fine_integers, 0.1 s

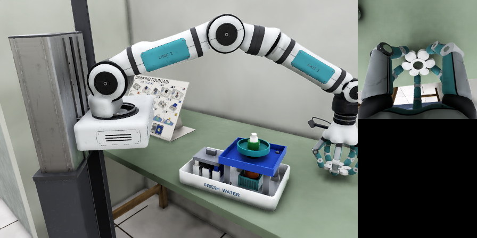R 764 -47 49, 0 0 -100, 95 -32 0, 71, tips 0 -43 147, 42 -14 147, 26 35 147, -26 36 147, -42 -13 147. Base. Camera 253 -804 506, 1 94 -34, 100 -2 -4
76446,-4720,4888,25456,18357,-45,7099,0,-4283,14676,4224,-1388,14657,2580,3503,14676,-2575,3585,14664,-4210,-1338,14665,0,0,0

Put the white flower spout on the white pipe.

74158,-4848,8464,25759,18067,-5,5557,0,-4000,14689,4055,-1345,14624,2432,3220,14609,-2468,3419,14654,-3949,-1253,14605,-3,-6,0
